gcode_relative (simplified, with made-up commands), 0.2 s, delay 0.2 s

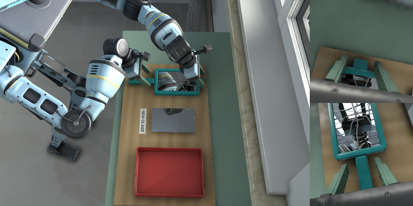R 527 8 823, 50 15 -86, 28 -96 -1, 55. L 738 67 823, 49 13 -86, 27 -96 0, 55. Base. Camera 795 -743 1900, -16 51 -85, 95 30 0

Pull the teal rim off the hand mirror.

T1 G91 G1 X0.6 Y0.4 Z-1.0
T2 G91 G1 X0.6 Y-0.2 Z-1.7
